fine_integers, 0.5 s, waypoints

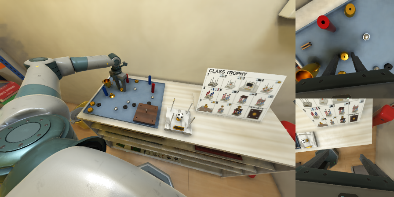R 527 -371 356, 0 0 -100, 0 -100 0, 128. L 563 517 21, 0 0 -100, -5 -100 0, 52. Head 28 49. Camera 124 37 600, 58 31 -75, 47 -88 0
52699,-37094,35567,31410,-1,-31,12800,56292,51714,2084,31371,-751,18,5182,4852,8500

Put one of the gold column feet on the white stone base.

52705,-37096,35555,31413,0,-32,12800,56215,51643,2653,31362,-749,-15,2647,4848,8498
